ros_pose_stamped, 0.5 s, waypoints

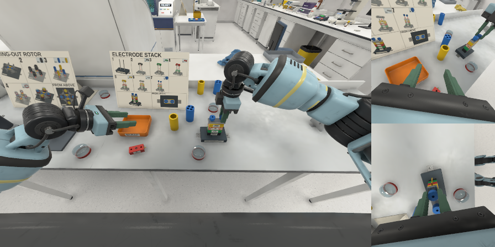R 533 -154 131, 0 0 -100, -100 3 0, 22. L 496 218 159, 57 -58 -57, -71 -70 0, 56. Base. Head 0 49. Camera 173 0 500, 66 0 -75, 0 -100 0
right_pose: {position: {x: 0.5327, y: -0.1545, z: 0.1307}, orientation: {x: -0.696, y: 0.718, z: -0.001, w: 0.001}}
right_gripper: {position: 0.0224}
left_pose: {position: {x: 0.4961, y: 0.2176, z: 0.1585}, orientation: {x: 0.819, y: -0.341, z: 0.425, w: 0.180}}
left_gripper: {position: 0.0556}
base: {forward: 0.0000, left: 0.0000, turn_left: 0.000}
head: {pan: 0.000, tilt: 0.849}

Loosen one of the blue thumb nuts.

right_pose: {position: {x: 0.5329, y: -0.1545, z: 0.1307}, orientation: {x: -0.854, y: 0.521, z: -0.001, w: 0.001}}
right_gripper: {position: 0.0000}
left_pose: {position: {x: 0.4962, y: 0.2177, z: 0.1585}, orientation: {x: 0.819, y: -0.341, z: 0.425, w: 0.180}}
